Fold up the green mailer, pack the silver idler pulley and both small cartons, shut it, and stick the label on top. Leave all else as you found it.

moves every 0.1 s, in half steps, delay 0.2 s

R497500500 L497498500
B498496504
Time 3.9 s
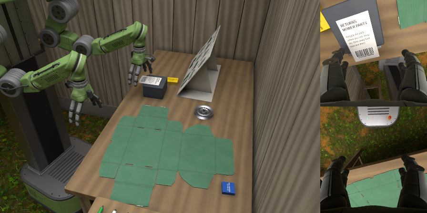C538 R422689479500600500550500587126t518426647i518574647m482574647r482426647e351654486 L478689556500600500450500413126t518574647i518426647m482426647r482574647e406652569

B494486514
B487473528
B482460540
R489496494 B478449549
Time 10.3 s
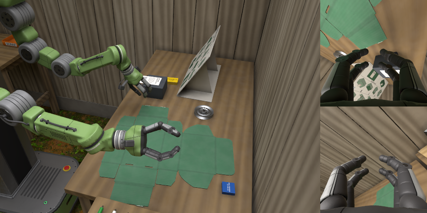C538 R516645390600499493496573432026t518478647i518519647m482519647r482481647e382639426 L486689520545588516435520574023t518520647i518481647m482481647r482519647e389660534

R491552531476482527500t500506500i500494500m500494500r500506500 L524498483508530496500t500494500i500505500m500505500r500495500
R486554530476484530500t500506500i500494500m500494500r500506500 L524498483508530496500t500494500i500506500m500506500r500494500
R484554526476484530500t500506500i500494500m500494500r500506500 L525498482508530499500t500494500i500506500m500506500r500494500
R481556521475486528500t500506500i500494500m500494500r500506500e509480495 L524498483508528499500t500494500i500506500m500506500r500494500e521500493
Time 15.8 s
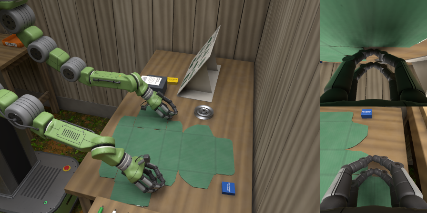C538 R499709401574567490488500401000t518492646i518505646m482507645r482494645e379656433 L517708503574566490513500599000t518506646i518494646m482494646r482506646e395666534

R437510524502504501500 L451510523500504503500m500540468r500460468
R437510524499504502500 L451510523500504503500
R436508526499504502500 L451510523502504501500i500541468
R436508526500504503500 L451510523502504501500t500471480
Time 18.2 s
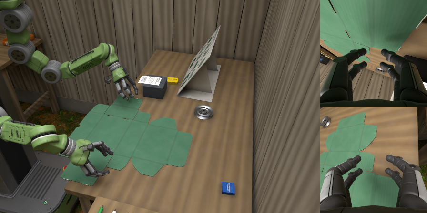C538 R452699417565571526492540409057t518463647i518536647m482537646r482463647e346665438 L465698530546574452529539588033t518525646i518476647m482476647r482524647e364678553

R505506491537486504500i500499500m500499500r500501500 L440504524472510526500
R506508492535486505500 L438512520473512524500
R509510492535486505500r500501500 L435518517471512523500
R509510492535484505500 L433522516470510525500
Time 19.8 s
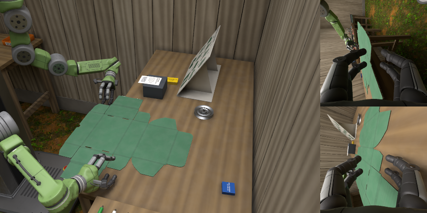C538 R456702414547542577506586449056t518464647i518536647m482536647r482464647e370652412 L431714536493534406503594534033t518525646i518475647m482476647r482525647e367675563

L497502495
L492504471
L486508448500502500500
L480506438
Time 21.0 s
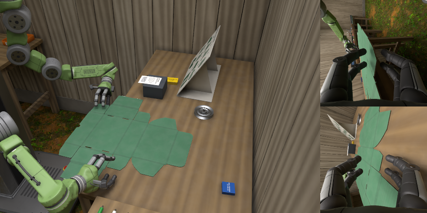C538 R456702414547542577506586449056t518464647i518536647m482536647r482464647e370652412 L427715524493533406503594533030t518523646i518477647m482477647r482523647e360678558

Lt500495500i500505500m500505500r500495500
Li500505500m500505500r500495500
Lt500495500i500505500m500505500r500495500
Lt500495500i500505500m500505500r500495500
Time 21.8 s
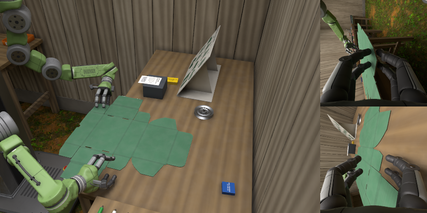C538 R456702414547542577506586449056t518464647i518536647m482536647r482464647e370652412 L427715524493533406503594533007t518511646i518488647m482488647r482512647e360678558

Lt500495500i500501500m500503500r500494500
Lt500493496i500512494m500512494r500489494
Lt500483490i500526485m500526484r500475485
Lt500475484i500538474m500538473r500465474
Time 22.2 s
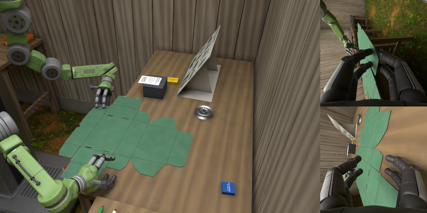C538 R456702414547542577506586449056t518464647i518536647m482536647r482464647e370652412 L427715524493533406503594533002t518508647i518490648m482491648r482508648e361678558

Lt500475484r500465475
Li500535476
hold
hold
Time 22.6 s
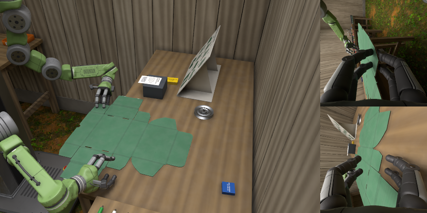C538 R456702414547542577506586449056t518464647i518536647m482536647r482464647e370652412 L427715524493533406503594533000t518506646i518493645m482493646r482506646e361678558

L499508502501500493500
L499514502498500483500
L499518502497500478500
L500518500497502478500
L498518499499502479500
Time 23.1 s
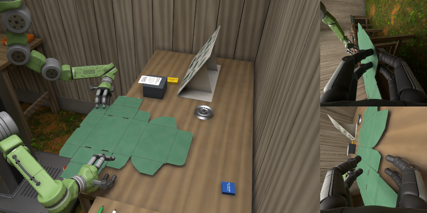C538 R456702414547542577506586449056t518464647i518536647m482536647r482464647e370652412 L427716524495532405511594531000t518506646i518493645m482493646r482506646e359680557

L498518499499500479500
L498518499499500476500
L498518499499502479500
L497512500500502487500
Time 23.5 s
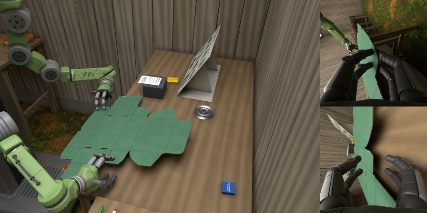C538 R456702414547542577506586449056t518464647i518536647m482536647r482464647e370652412 L428720523500530405526592529000t518506646i518493645m482493646r482506646e358682557

hold
hold
hold
R499496530e490522522
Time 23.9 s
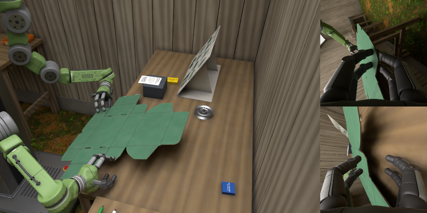C538 R456702414547542577506586449056t518464647i518536647m482536647r482464647e370652412 L428721523501529404534590527000t518506646i518493645m482493646r482506646e357683557

R501496557e482536542
R505498573e483536547
R512496566
R509498543
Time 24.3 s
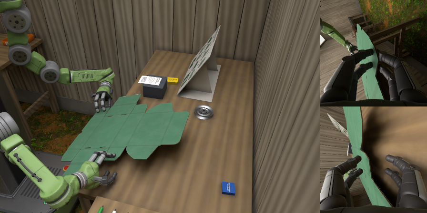C538 R456702419547542577506586449056t518464647i518536647m482536647r482464647e367656417 L428721523501529404534590528000t518506646i518493645m482493646r482506646e357682557

hold
hold
Rt500503500i500497500m500497500r500503500 Li500534477
Rt500505500i500495500m500495500r500505500
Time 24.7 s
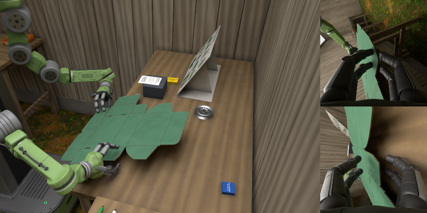C538 R458702428547542577506586449056t518464647i518536647m482536647r482464647e366659422 L428721523501529404534590527000t518506646i518493645m482493646r482506646e358682557

R499498502t500505500i500495500r500505500
Rt500505500i500495500m500495500r500505500
Rt500505500i500495500m500495500r500505500
Rt500505500i500495500m500495500r500505500
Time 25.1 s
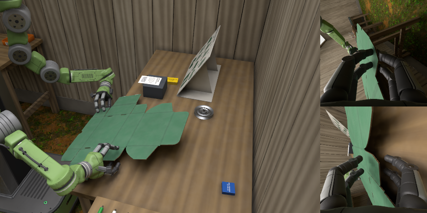C538 R458702428547542577506586449047t518469647i518532647m482532647r482468647e366659422 L428721523501529404534590527000t518506646i518493645m482493646r482506646e358682557

Rt500505500i500495500m500495500r500506500
Rt500505500i500495500m500495500r500505500
Rt500505500i500495500m500495500r500505500
Rt500505500i500495500m500495500r500505500
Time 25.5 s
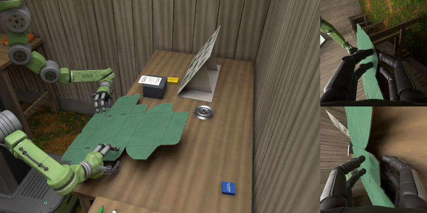C538 R458702428547542577506586449035t518475647i518526647m482526647r482474647e366659422 L428721523501529404534590527000t518506646i518493645m482493646r482506646e358682557

Rt500505500i500495500m500495500r500505500
Rt500505500i500495500m500495500r500505500
Rt500505500i500495500m500495500r500506500
Rt500505500i500495500m500495500r500506500
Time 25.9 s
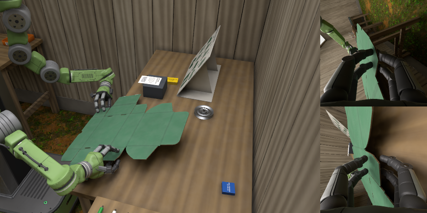C538 R458702428547542577506586449024t518481647i518520647m482521647r482479647e366659422 L428721523501529404534590527000t518506646i518493645m482493646r482506646e358682557

Rt500505500i500495500m500495500r500506500
Rt500505500i500495500m500495500r500506500
Rt500505500i500495500m500495500r500506500
Rt500505500i500495500m500495500r500506500
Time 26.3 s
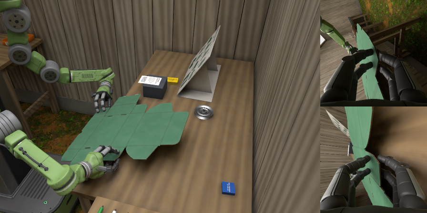C538 R458702428547542577506586449012t518487647i518515647m482515647r482486647e366659422 L428721523501529404534590527000t518506646i518493645m482493646r482506646e358682557

Rt500506500i500495500m500495500r500506500
Rt500501500i500495500m500495500r500506500
Rt500505498i500493497m500493497r500507497
Rt500514492i500480489m500480489r500519489
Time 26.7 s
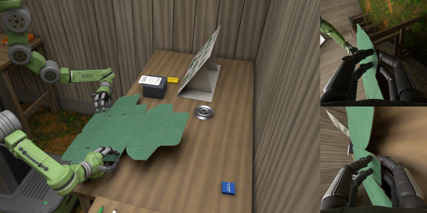C538 R458702428547542577506586449003t518492648i518511647m482511647r482492647e366659422 L428721523501529404534590527000t518506646i518493645m482493646r482506646e358682557

R499500502t500523487i500469481m500469481r500531480
Rt500524485i500467478m500468479r500534477 Lt500475484i500534478
Rt500522486i500468479m500469480r500533478
Rt500521487m500470481
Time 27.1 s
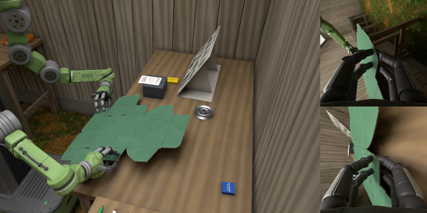C538 R458702428547542578506586450000t518494646i518508646m482508645r482494646e366659422 L428721524501529404534590527000t518506646i518493645m482493646r482506646e358682557

hold
hold
R501500498496496489500 L498496499505498517500
R503500500490492477500 L497488500506496531500
R503500500487492472500 L497484500507496539500
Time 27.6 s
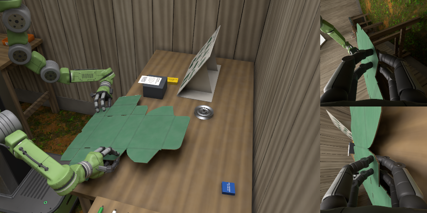C538 R458702428547542578507586450000t518495645i518508646m482507645r482494646e366659422 L428721524501529404533590527000t518506646i518493646m482493646r482506646e358682557

R503502500487492472500 L497482500508496542500
R502502501487490472500 L500482500508494542500
R502500501487490472500m500473483 L500482500508492542500
R499500502487490472500 L502482501505492542500t501474483i500533479r500467477
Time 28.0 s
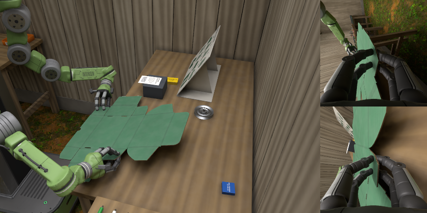C538 R458702428550539578523580445000t519495645i518508646m482506645r482492646e365661423 L427718523496531405512594531000t518506646i518493645m482492646r482506646e360680557

R496500502485490470500 L502482501503490541500
R493500502485488470500t500518489 L504482501503488541500
R492500501485488470500 L504480501503486541500
R490500500485488470500 L504480501503486541500e504492501
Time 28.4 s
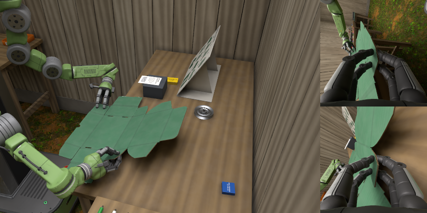C538 R459702429552535578543568441000t519497644i518509646m482504645r482491647e364664423 L427714523491532406481592533000t518507646i518494645m482491646r482505645e362676558

R489500501485488470500t499517490m500476484r500537476 L504480501503484541500i500531480
R489502501484486472500 L507482501503482541500m500539472r500469477
R489502501484486472500 L508482499504478539500
R489504501483484473500 L510482500504478539500
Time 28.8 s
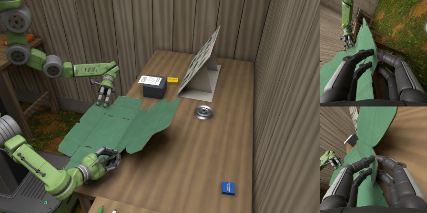C538 R457703429554531579559553439000t519497644i518509645m482504645r482490647e362666424 L428711523490531405454583532000t518507646i518495645m482491647r482504646e363674558

R488504503483484473500r500538473 L510482500504478539500i500529481
R488502503481484472500 L510482500506478538500
R488504503481484472500t500516491r500539471 L511484499507478536500
R486504504482484475500r500539472 L514486498510480536500
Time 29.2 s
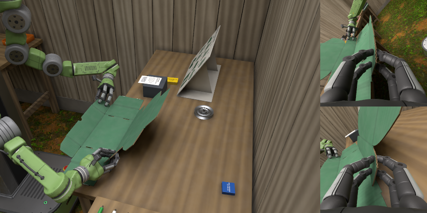C538 R456703429553528580572535440000t518497644i518510646m482504645r482490648e362668423 L430707522493530405431567526000t518507645i518495645m482491647r482504646e363672558

R486506504480482477500 L515490497513482538500
R486506504479482478500t499514492 L515492497514482537500
R486508504479482478500t499514493m500475484r500540471 L515494497514482537500
R485508506479482478500 L515494497515482535500t500476485i500532481m500539471
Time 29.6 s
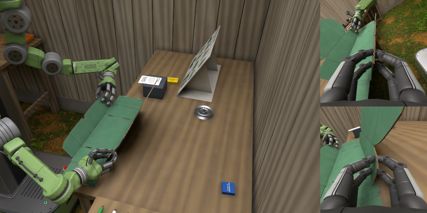C538 R454703430550527582582515445000t519498643i518511646m482504645r482491647e362668423 L433705522495534406413545521000t519506644i518494645m482491647r482504646e364669558

R485508506479482478500 L517494495515484535500
R485508506481482479500 L517494495515484535500
R487508507479482481500t499512494m500473482 L517496495517484537500
R487508507478482480500 L517498495517486537500
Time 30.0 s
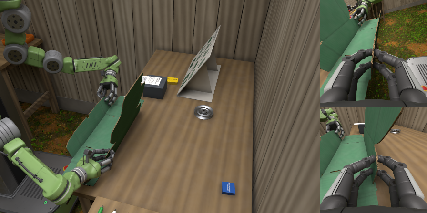C538 R452703430546528584588495453000t519499643i518511646m482505646r482492647e363668422 L436704521495539408403521514000t519505644i518493645m482492647r482504646e367667558

R487506507478482480500m500472481 L517500495518490535500
R487508507478484480500 L515504494520492536500t500478487i500534479m500539470r500468477
R487508507477484481500 L515506494520494536500
R487510507474486482500 L514508496520496536500
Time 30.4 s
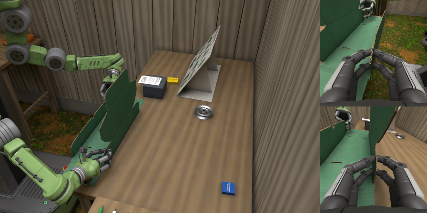C538 R449703431541530586591476465000t519498644i518511645m482506646r482493647e363668422 L439704520491545411400494507000t519504643i518492646m482492647r482504646e372663558

R487510507474488482500 L514510496521496537500
R488510508474488482500 L514512496521496537500
R489512507474488482500e493506512 L514514496521498537500t500479488m500540469e549482496
R489512507474490482500t500516492i500468482m500471480r500536472e488512516 L514514496520498536500e549486496
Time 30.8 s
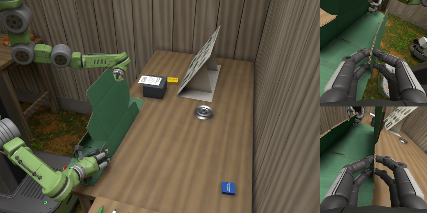C538 R447704432539536585588459477000t519496645i518509644m482507646r482494647e361670424 L443704519481550416406467501000t519504643i518492646m482492647r482504646e381657558

R488512506474490482500e483516518 L512512497519498533500e548486495
R488512506474490482500t500518491i500470484e483518518 L506510499515500522500t499480489i500535477
R491510505475490483500t500519490i500472485 L500506500508502506500
R493508505482496491500 L490502500500504487500
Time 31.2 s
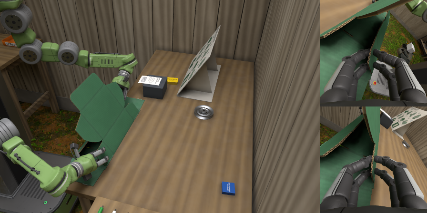C538 R445705432538543582582444492000t518494646i518506643m482507646r482494647e358672426 L446706518471552420417445495000t519504643i518492646m482492647r482504646e390654558

R497504500493500499500 L481498498494506472500
R501502496504506511500t500520489i500474486 L477498494490506464500
R505498491515512520500 L475498493490506464500t500481490
R509498489520514526500 L476496491490506464500
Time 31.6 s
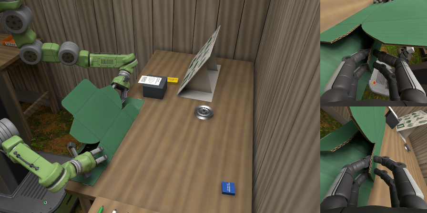C538 R444706433537546580579438499000t518494646i518506643m482507646r482494647e358672427 L445705518475552418412454497000t518503643i518492646m482492647r482504645e384658557

R510496488520514526500 L478496490490508464500
R508496486520516526500i500475488 L478498490489508463500t500482491m500540468
R508496486522516527500 L478500493489510463500
R507498488522518527500 L477500494492510463500
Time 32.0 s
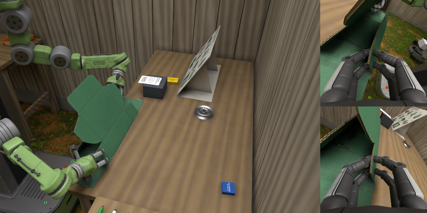C538 R445705430537540584587453485000t518494646i518506643m482507646r482494646e362668423 L441704517486549414403476502000t518503643i518491646m482492647r482504645e373663557

R508498486520518526500 L477502494492510463500
R508498486516520525500i500474486m500470480 L478502495492510463500
R508500486516520525500 L478502495492510463500
R508500486516522525500 L478502498490510464500i500536476m500540467r500468476
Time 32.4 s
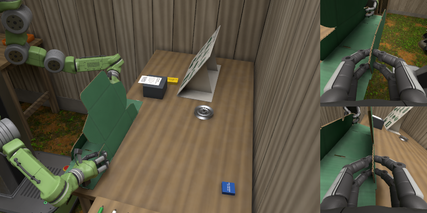C538 R447704427539533586591472469000t518494646i518506644m482507646r482495646e363666420 L437704516494544410400502508000t519503644i518492646m482492647r482504646e365667556

R506500487516520525500 L480504499492510465500
R503502490509514517500 L487502500497506478500
L493502499
hold
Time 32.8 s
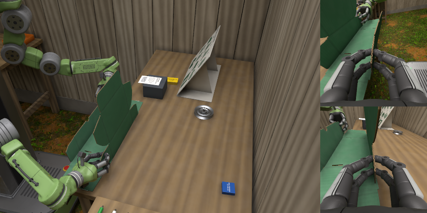C538 R449703425545530584589492455000t518494646i518507645m482508646r482495645e363666419 L434704515498537407404525512000t519504644i518492646m482492646r482505646e361670555

Rt500520488i500472484m500469479r500534474
Lt500485493i500528484m500532478r500474484
Lt500495498i500510496m500512495r500490496
Lt500501500i500499500m500499500r500501500
Lt500501500m500499500
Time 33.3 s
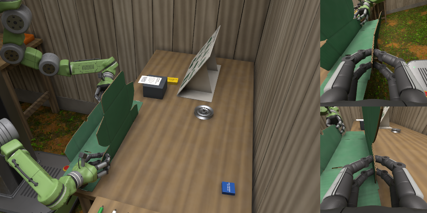C538 R450703425546530583588493454000t518494646i518507645m482508646r482495645e363666419 L434704515498537407404526513000t519505645i518492646m482492647r482505646e361670555

Lt500502499i500499499m500499499r500502499
L498500499501500498500i500498500m500499499r500502500
Lt500506500i500495500m500495499r500507500
Lt500511501i500492500m500491499r500511500
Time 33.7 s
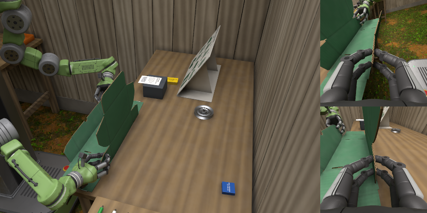C538 R450703425546530583588493454000t518494646i518507645m482508646r482495645e363666419 L434704515498538408405527513002t519508644i518490646m482489647r482507646e360670555

Lt500512502i500493500m500491499r500510500
Lt500506502m500495500r500507501
L499498504m500499501
Ri500473485m500468478 L503500528499502494500
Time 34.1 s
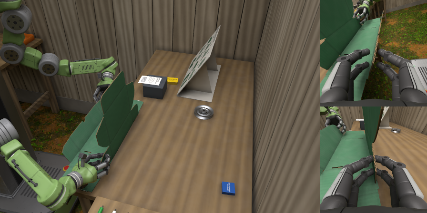C538 R449703424546530583588493454000t518494646i518507645m482508646r482495645e362666419 L434704515498538408405527513021t519519646i518482646m482480646r482517646e360670555

L509500553497504490500
L513500570497504488500m500501500
L520500565497504490500
L548502539505504504500
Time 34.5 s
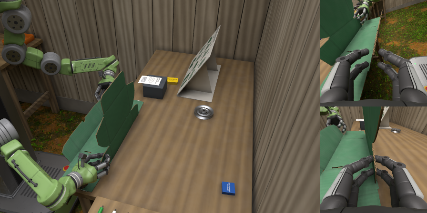C538 R449703424546530583588493454000t518494646i518507645m482508646r482495645e363666419 L435704524499537407407533514021t519519647i518482646m482481647r482518647e364669558

L579502510515502520500
L599498492523500526500
L596500489523498526500
L562498493515498517500
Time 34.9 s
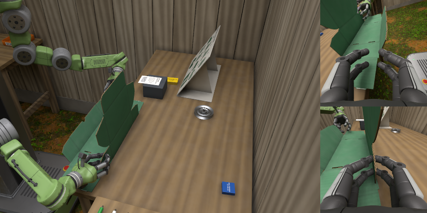C538 R449703424546530583588493454000t518494646i518507645m482508646r482495645e362666419 L446705528494541409405525518021t519519647i518482646m482481647r482518647e375666562

L524498496
hold
hold
Rt500520488r500533475
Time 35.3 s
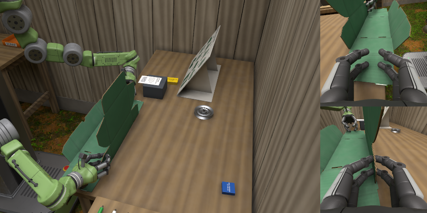C538 R450703424546530583588493454000t518494646i518507645m482508646r482495645e362666419 L457705527490548413403514519021t519519647i518482646m482481647r482518647e390660563

hold
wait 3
Lt500504501i500495502m500496501r500504501
Lt500526504i500474505m500475504r500526504
Lt500554498i500444498m500444498r500556498
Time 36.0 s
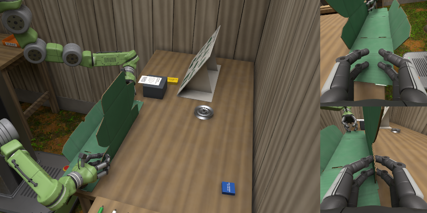C538 R450703424546530583588493454000t518494646i518507645m482508646r482495645e362666419 L457705527490548413403514519022t519519647i518481646m482481647r482519647e390660563

Lt500568485i500428484m500429485r500571485
Lt500557477i500439477m500439477r500561477
Lt500533480r500537480
hold
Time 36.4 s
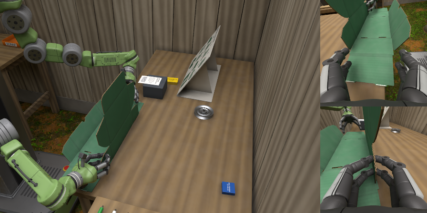C538 R450703424546530583588493454000t518494646i518507645m482507646r482495645e362666419 L457705527490548413403514519126t519587638i518413639m482414640r482586640e390660563

Lt500510492r500506496
Li500497498
hold
Rt500519489i500476488m500470479r500531478 L500504490
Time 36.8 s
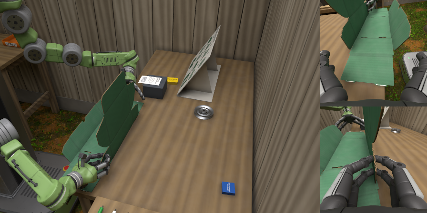C538 R450703424546530583588493454000t518494646i518507645m482507646r482495645e362666419 L457705527490548413403514519126t519600628i518400630m482400630r482602628e390660563

Rt500516491i500480491m500473483r500527482 L507528457506496499500
Rt500514493i500483493m500476485r500525484 L510546426508494499500
Rt500512494i500485494m500478487r500523486 L500542413504500498500
Rt500511494i500486495m500479488r500521487 L489522417498506499500
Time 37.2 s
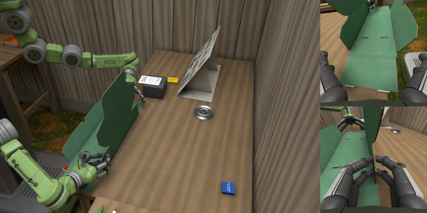C538 R449703424546530583588493454000t518494646i518508645m482508646r482495645e362666419 L458709522491550414403514518126t519601627i518397628m482400630r482603628e390662562

Rt500510495i500487495m500480489r500520488 L482506424492510501500
Rt500509495m500481489r500519489 L479500430490512503500
Rt500509496i500487495m500482490 L483498441492510504500
Rt500508496r500518490 L486496450493508505500t500499501i500502502m500502502r500497503
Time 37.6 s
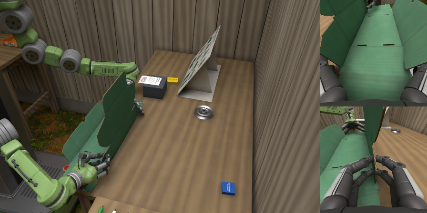C538 R449703424546531583588493453000t518495646i518508646m482508645r482495645e362666419 L456713504486547413404514523126t519601627i518397628m482400630r482604627e390665554

Ri500488495m500482491 L486494453495506506500m500499499r500496503
L487492459498506509500t499500500i500501501m500504503r500494505
Ri500489496m500483492r500517491 L488486470500506516500i500501501m500504503r500493505
L489480481503504518500t500501499m500504502
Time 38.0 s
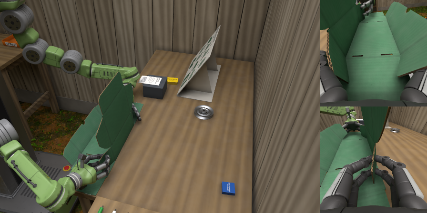C538 R449703423547530583588493453000t518494646i518508646m482508645r482495645e362666419 L453711495479544413404510528126t519600628i518397628m482401631r482602629e392664551

L495484491503502512500r500495502
Ri500488495m500484492 L498492496t500497502i500504503m500501501r500499501
L500498497500500503500t500495504i500507505m500504503r500497503
L501498496
